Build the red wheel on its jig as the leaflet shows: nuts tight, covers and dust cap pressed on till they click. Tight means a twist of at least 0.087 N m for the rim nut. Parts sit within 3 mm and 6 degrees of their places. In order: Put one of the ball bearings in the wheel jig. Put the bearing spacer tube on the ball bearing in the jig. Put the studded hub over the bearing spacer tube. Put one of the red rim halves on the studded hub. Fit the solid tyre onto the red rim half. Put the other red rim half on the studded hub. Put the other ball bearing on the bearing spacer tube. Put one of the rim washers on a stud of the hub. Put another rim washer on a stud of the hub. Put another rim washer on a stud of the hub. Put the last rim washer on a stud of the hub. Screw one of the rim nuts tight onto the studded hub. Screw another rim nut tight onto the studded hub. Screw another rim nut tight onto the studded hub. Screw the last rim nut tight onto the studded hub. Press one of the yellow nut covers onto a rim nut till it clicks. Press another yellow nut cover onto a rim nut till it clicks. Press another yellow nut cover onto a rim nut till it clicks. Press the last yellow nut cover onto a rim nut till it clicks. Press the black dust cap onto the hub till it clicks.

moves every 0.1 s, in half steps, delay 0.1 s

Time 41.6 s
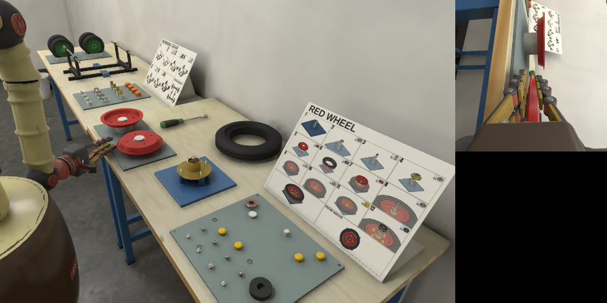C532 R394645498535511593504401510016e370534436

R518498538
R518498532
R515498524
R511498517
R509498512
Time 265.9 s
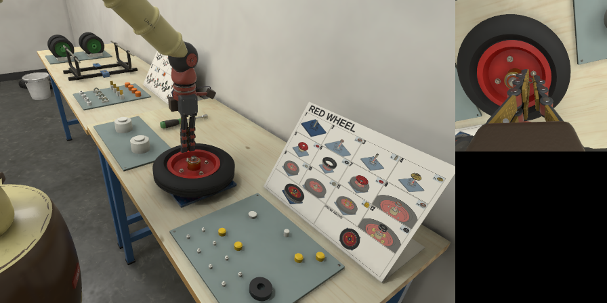C532 R470627467500600500460500592007e410492410

R498524499
hold
R497496497
hold
hold
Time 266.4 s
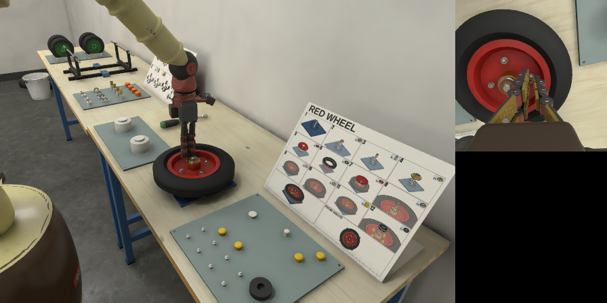C532 R469632468500600500460500592007e412494413

Re511494510
R499496497
hold
R499498497
R499504497
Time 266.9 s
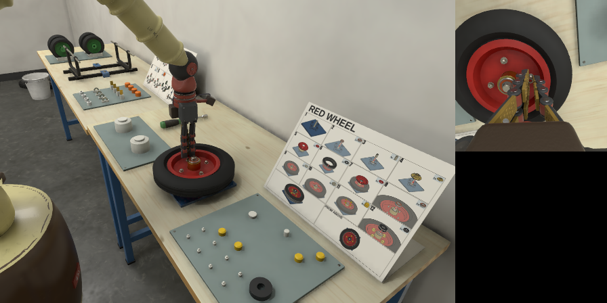C532 R470632468500600500460500592007e413494413

R499510497
R499510497
R499508497
R497508497
R497506497
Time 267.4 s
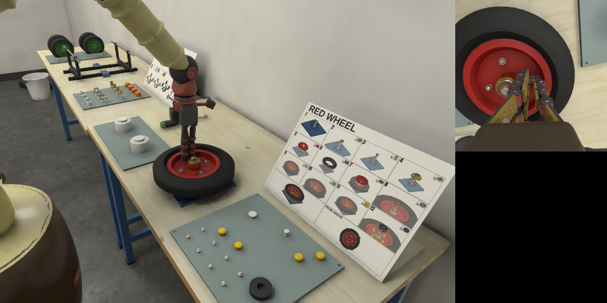C532 R470635468500600500460500592007e414495414

hold
hold
R499500497500516500500
R499500497500528500514
R499500497500522500505
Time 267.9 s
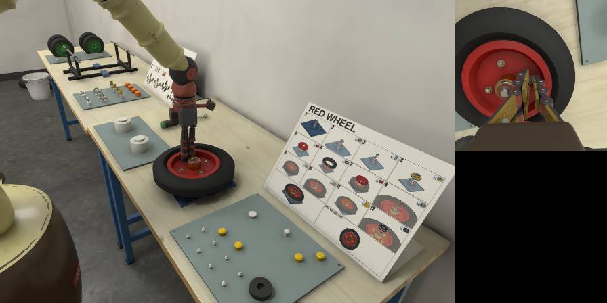C532 R470636468500600501467499594007e414495415

hold
hold
hold
hold
R499494497501498498500
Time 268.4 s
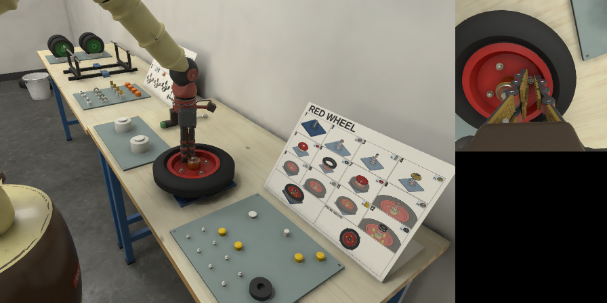C532 R470637468500600500473500596012e414496415

R501494498501486498500
R498494499500470500500
R484496492500464500500
R471498481500464500500
R476498479500472500500
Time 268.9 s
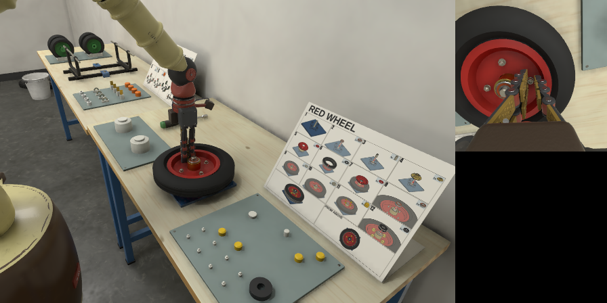C532 R469636468501600500454500589012e413495414

R493496485500482500500
R517496500
R529498513
R523498519
R515498518
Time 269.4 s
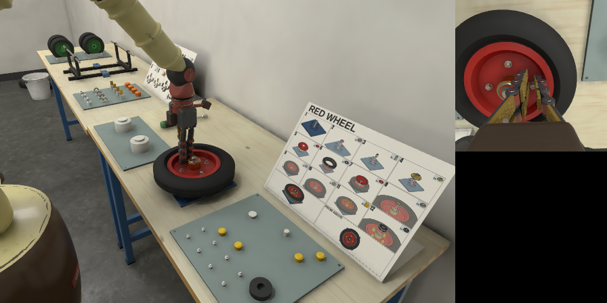C532 R468636467500600500444500583013e414495414

R487500495
R467494480
R472492477
R493494485
R518498502
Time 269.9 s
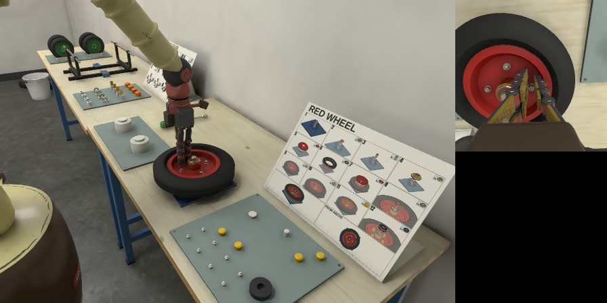C532 R466636465501600501444500583012e412494413

R531500515
R521500518
R515498518
R487498495
R468494478
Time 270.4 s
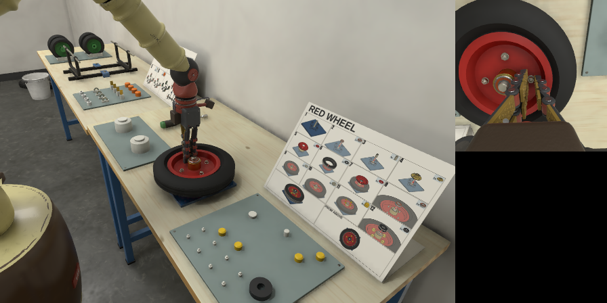C532 R470637469500600500444500583012e415496415

R473492475
R493496485
R518498504
R530500517
R521498518
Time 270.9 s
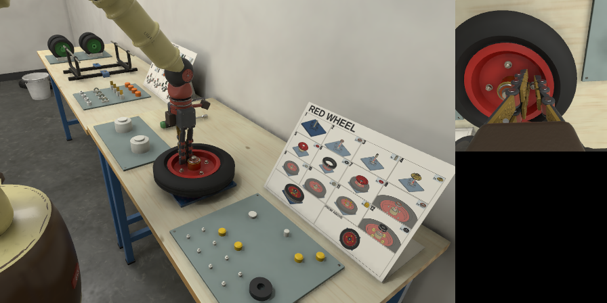C532 R468636466500600500444500583011e413494413

R515498518
R487498495
R468494478
R473494475
R493494485
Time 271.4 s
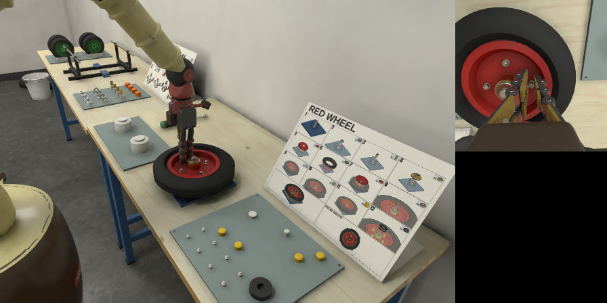C532 R467637466500600500444500583012e412494414

R518496504
R530500517
R521500518
R515498518
R489500496
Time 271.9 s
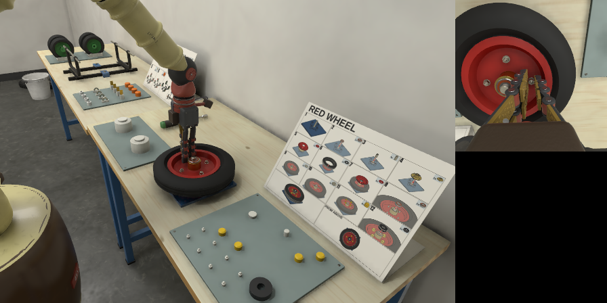C532 R470636468500600500444500583012e414496415

R469494480
R473492475
R491494484
R518498502
R530500517
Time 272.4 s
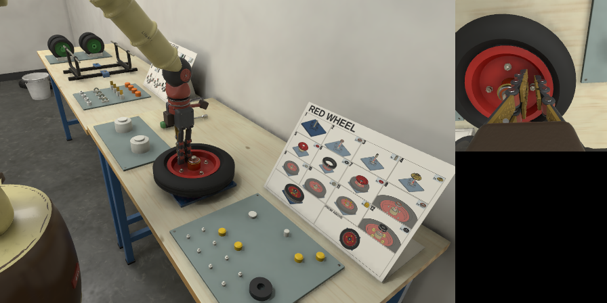C532 R467636465501600501444500583011e412494413

R523498519
R515498518
R487500495
R467494480
R473492475
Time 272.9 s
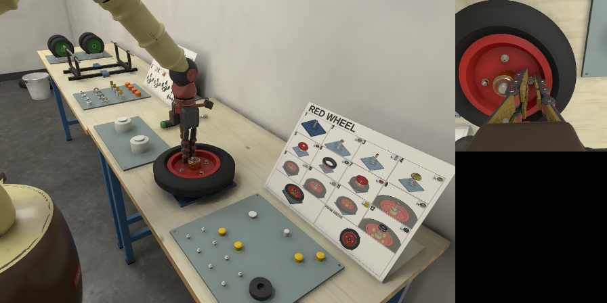C532 R469637468500600500444500583012e414496415

R491494484
R518496502
R530500517
R523500519
R513498517
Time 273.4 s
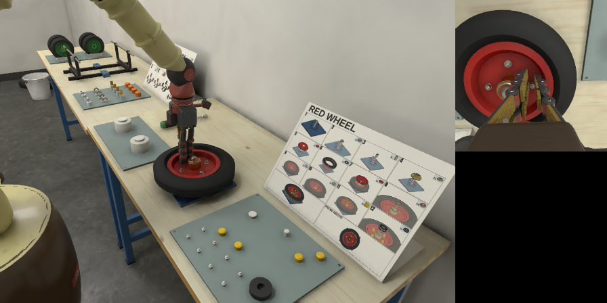C532 R469636467500600500444500583013e414495414

R485500495
R468494478
R475492476
R493494485
R518498504
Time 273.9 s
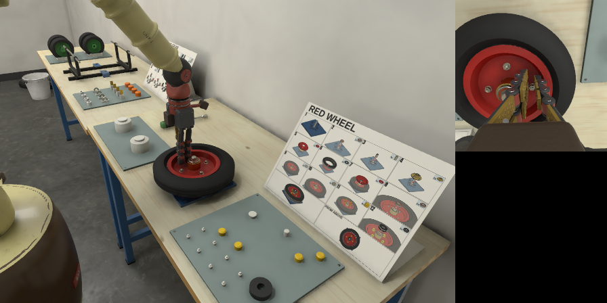C532 R466636465501600501444500583012e412494413

R530500517
R523498519
R515498518
R485500495
R468494478
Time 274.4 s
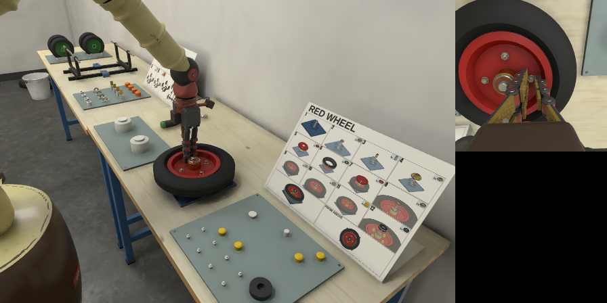C532 R470637469500600500444500583012e415496415

R473492475
R491494484
R518496502
R530500517499502502500
R521500518500516500500
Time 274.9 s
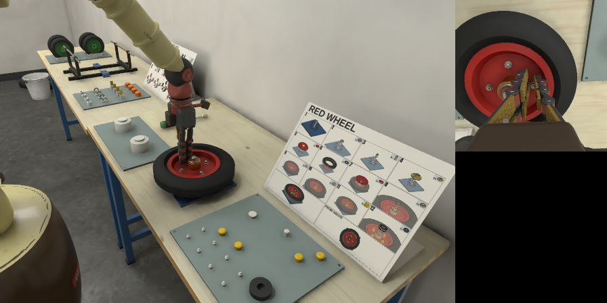C532 R468636466500600500444500583011e413494413

R517498517501528496500
R502500501501528498500
R494494494503520499500
R490492492501512498500
hold
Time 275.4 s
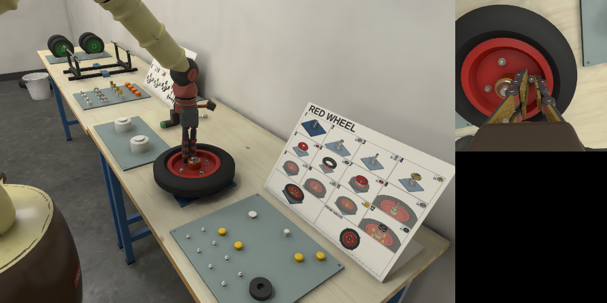C532 R470636468500600501461499592012e414496414

R495496496500500500500
R497496497
hold
hold
hold
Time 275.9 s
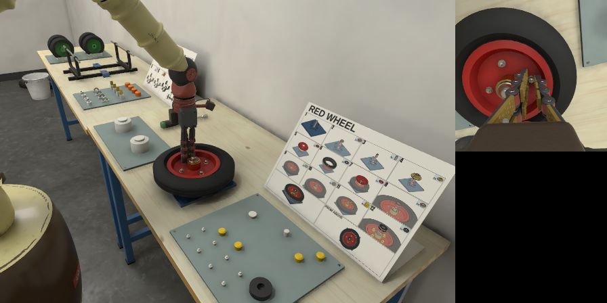C532 R470636468500600500462500592011e414495414

hold
R501498496
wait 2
R501498498500492500500
R500498500500484500500
R501498503500480500500
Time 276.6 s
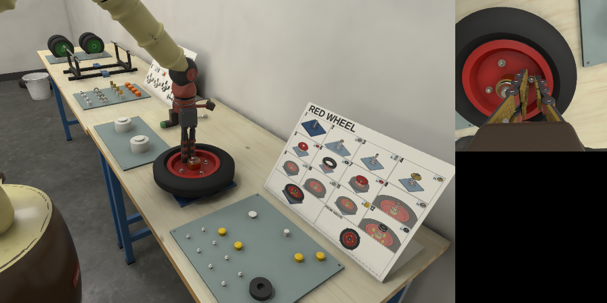C532 R470636468500600500460500592012e414496414

R499498504500478500500
R482498491500480500500
R469496478500484500500
R476494477
R493494485
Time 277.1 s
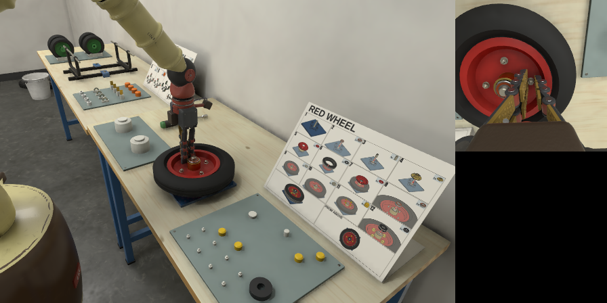C532 R468637467500600500445500583012e413495414

R518496502
R530500517
R523498519
R513498517
R483500494
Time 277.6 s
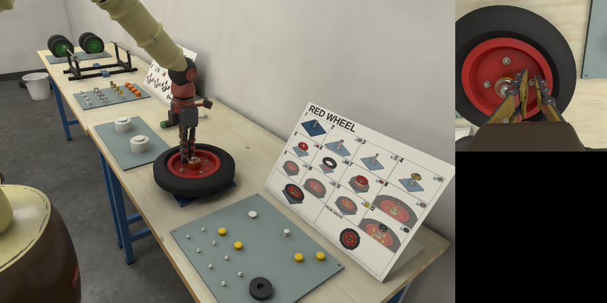C532 R470636468500600500444500583012e414496415

R467494480
R475494476
R493494485
R518496502
R530500517
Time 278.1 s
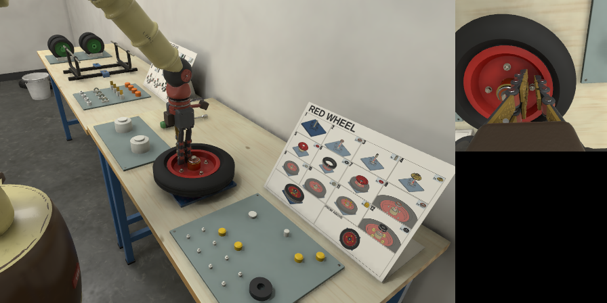C532 R466636465500600500444500583012e412494413

R523498519
R515498518
R485500495
R467494480
R473494475
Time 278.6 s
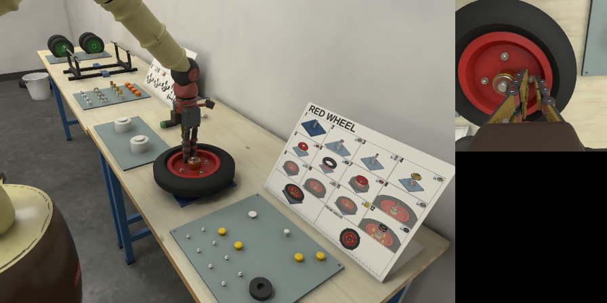C532 R470637468499600500444500583012e414496415

R493494485
R518496502
R530500517
R523498519
R515498518
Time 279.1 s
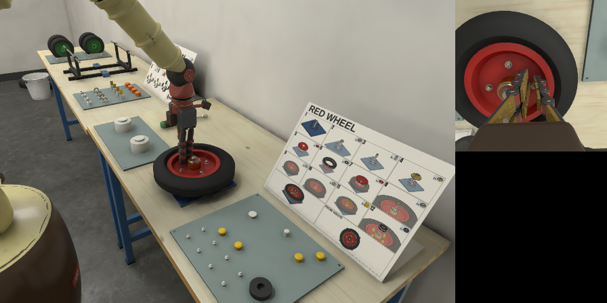C532 R468636466499600499444500583011e414495414

R491500497
R469496480
R473494475
R491494484
R518496504
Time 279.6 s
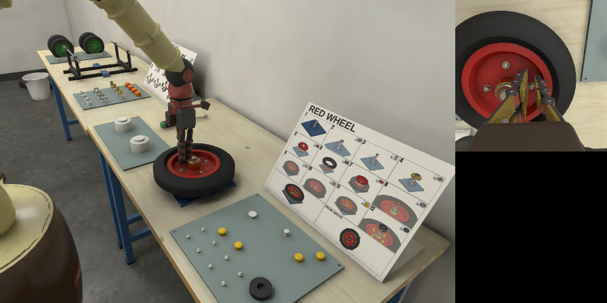C532 R466636466500600500444500583012e412494413

R530498517
R523498519
R515498518
R485500495
R467494480
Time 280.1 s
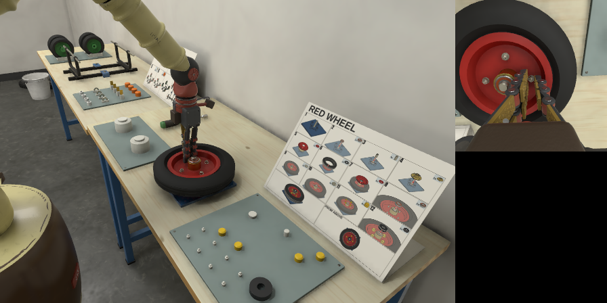C532 R470637469499600500444500583012e415497415

R473494475
R491494484
R518496502
R530498517
R523498519
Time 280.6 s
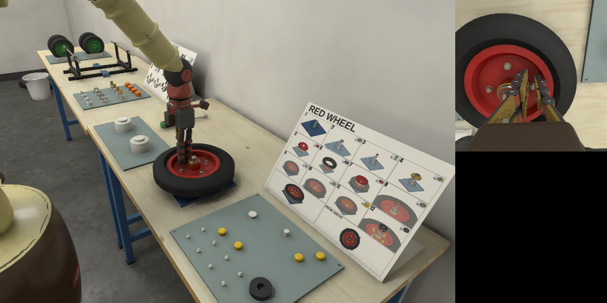C532 R467636465500600500444500583011e413495413

R515498518
R497498503
R471498481
R473494475
R489494483
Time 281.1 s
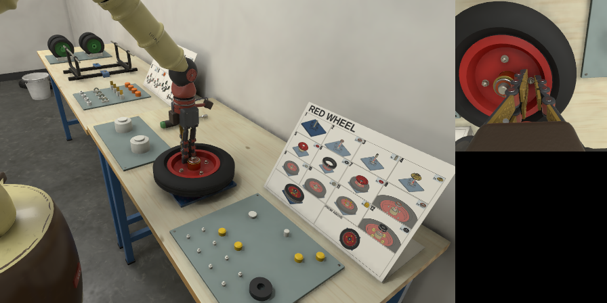C532 R468637467500600500444500583012e413495414

R516496502
R531498515500502500500
R524498517500514500500
R517498517503528497500
R509498505501528496500
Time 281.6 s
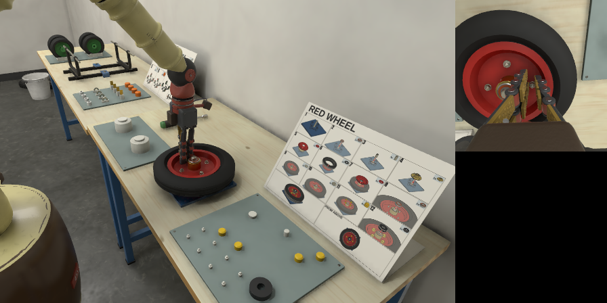C532 R468636467499600500447500585012e414496415

R494498494501520498500
R492494493
hold
hold
hold
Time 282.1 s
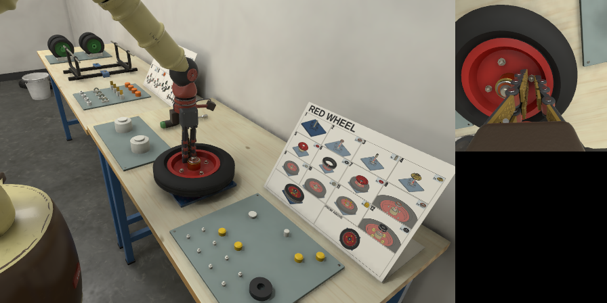C532 R470636468500600501461500592012e414496414

R495498496500498500500
R494500498500494500488
hold
hold
hold
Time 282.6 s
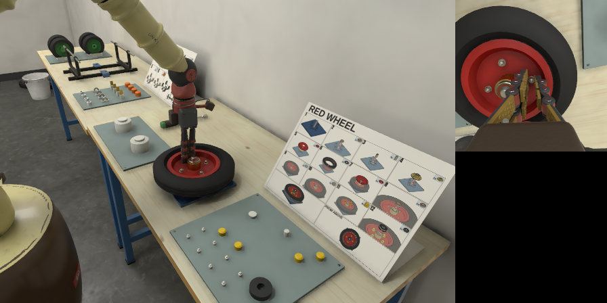C532 R469637468500600501458500591012e414496414

R501496498
Re512502513
R499496496500502500500
R499496496500512500500
R499496497500522500500
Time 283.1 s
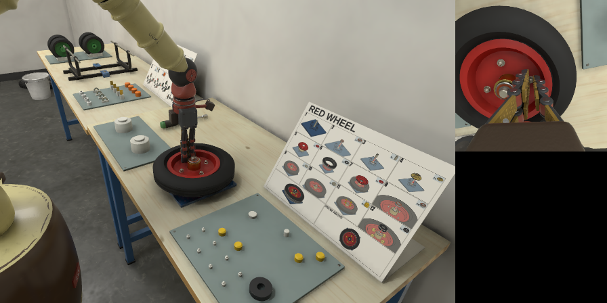C532 R469637468500600501459499591007e414495415

R499496497500528500500
R499496497500530500500
R499496497500530500500
R499496497500532500500
R499496497498532499500
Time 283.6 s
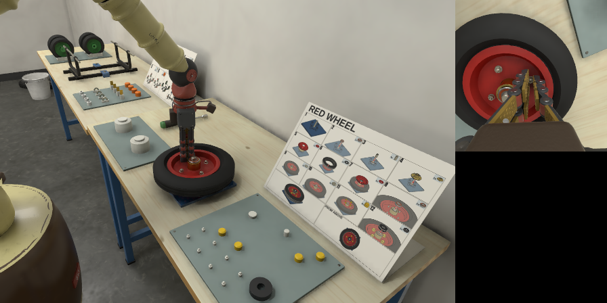C532 R469637468500600501481499598006e414495415

R499496497498528499500
R499496497500518500500
R499496497502508501514
R499496497500502500506
hold
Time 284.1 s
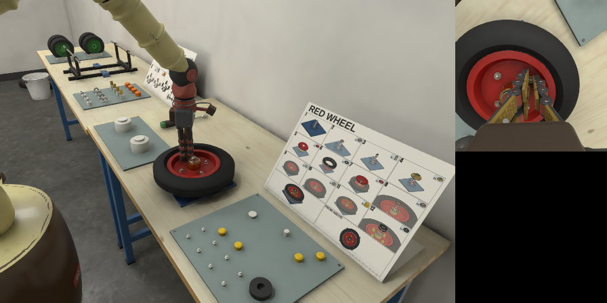C532 R470637468500600501501499600007e414496415

hold
hold
hold
hold
hold
R498472495
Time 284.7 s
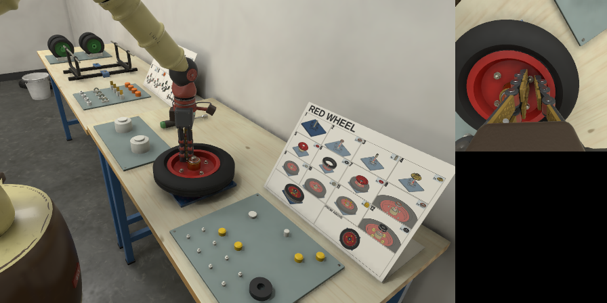C532 R470637469500600500501500600012e414496415

R498446493502500501516
R502422488
R504422476500500500500
R518444455
R528472434
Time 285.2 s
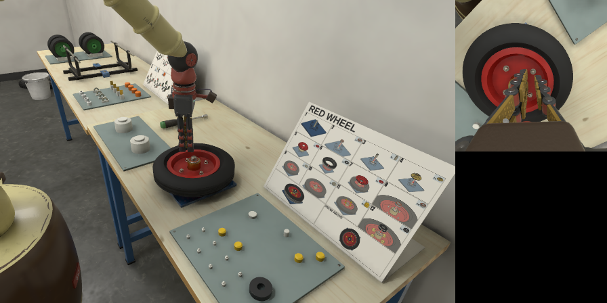C532 R470624466500600501501499600013e410489409

R537496414
R542506400
R541512396
R541510396
R541510396
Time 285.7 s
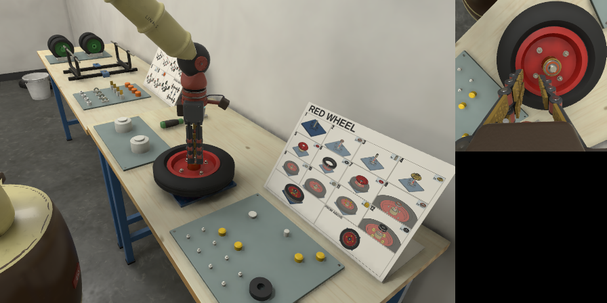C532 R480622444500600501501499600028e412487399

R543512397
R543520398
R540526400
R539534402
R538536405
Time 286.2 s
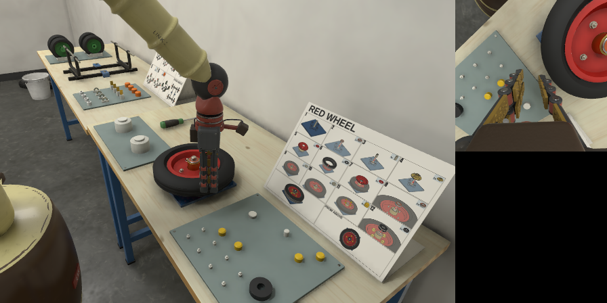C532 R492628417499600501501499600028e419489389

R533540418
R527540435
R515542459
R505540480
R500524494
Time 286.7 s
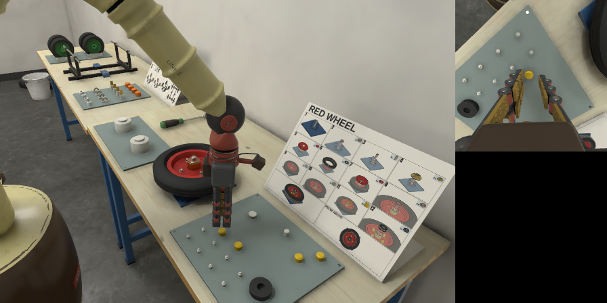C532 R500639398499600501501499600028e429494382

hold
hold
hold
R498506499
R498514499
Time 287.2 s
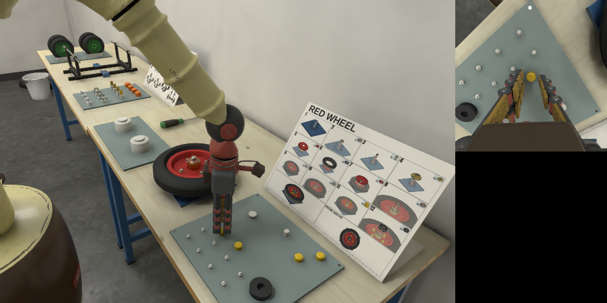C532 R500642398500600500501500600028e430496383

R498520499
R499518497
R499510497
R499500497
hold
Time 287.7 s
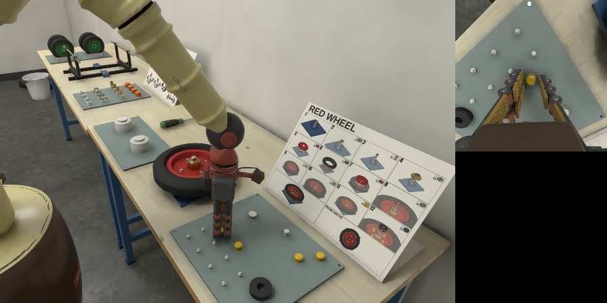C532 R500647398500600500501500600028e433499383

R496496499501500498482
hold
R499498497
hold
hold
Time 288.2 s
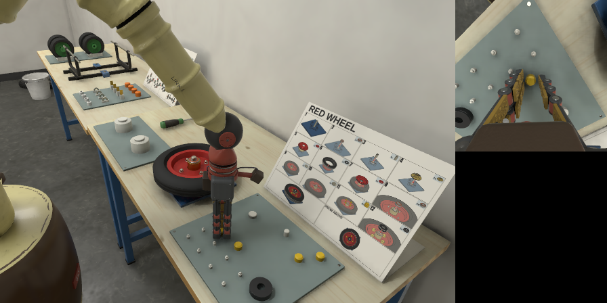C532 R500647398501600500501500600027e432498383

hold
hold
hold
hold
hold
R496478505
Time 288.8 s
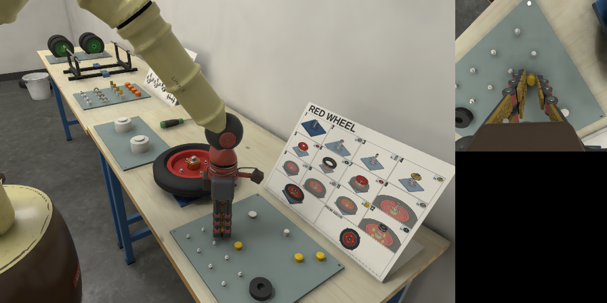C532 R500647398501600500501500600019e433498383

R494458517
R489446543500494500500
R483448566499488502500
R482444581499486502500
R482442587502486501500
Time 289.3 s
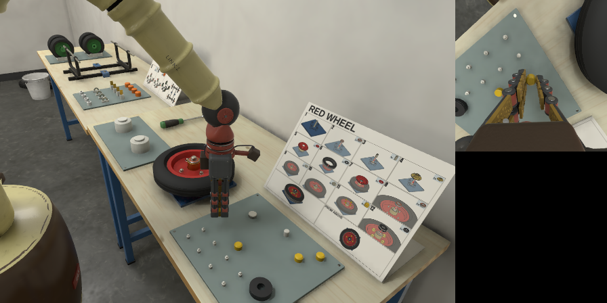C532 R497636409501600500496500600018e427494386

R479440588502484501500
R477444589502484501500
R477452594502484501500
R478464598502484501500
R478480603502484501500
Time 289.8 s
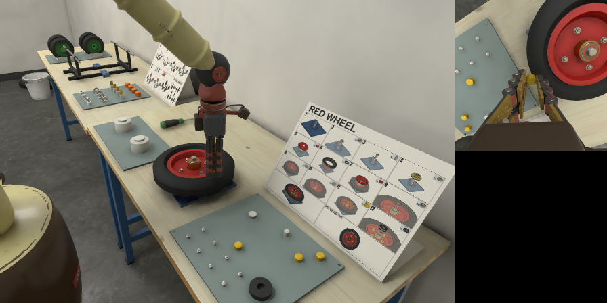C532 R492623433501600500481500598018e418489395

R477490605502484501500
R475496599502482501500
R478498590502482501500
R481514570502488501500
R488530551502494501500
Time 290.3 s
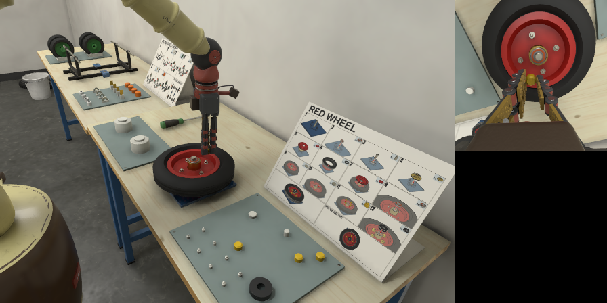C532 R486622460500600499467501594018e417492407

R492542527
R497540509
R497524497
hold
hold
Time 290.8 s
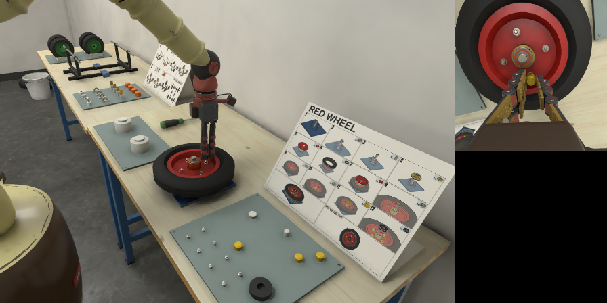C532 R485631465500600500465500594018e420497413

hold
R498504499
R500512500
R499518497
R499518497
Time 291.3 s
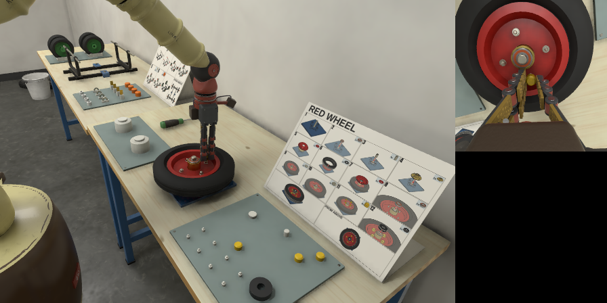C532 R485633466500600500465500594018e421498413

R499514497
R499510497
R499508497
R499512497
R499514497
